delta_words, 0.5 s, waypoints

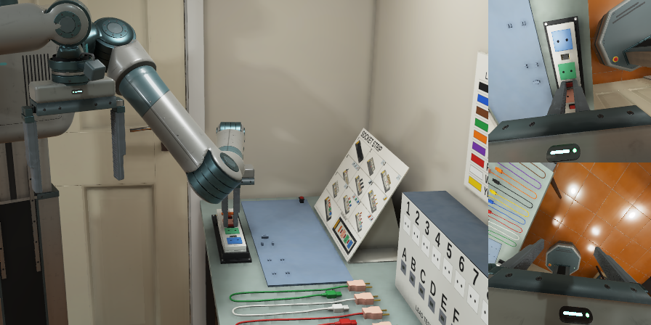R -276 369 1098, 0 100 0, -87 0 -49, 128. L -35 746 1832, 0 100 0, -99 0 -12, 17. Base. Camera 803, 0 30 96, 100 -1 0

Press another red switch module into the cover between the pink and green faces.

R right 0 L right 0 tipaway 0 open 15 B500500500
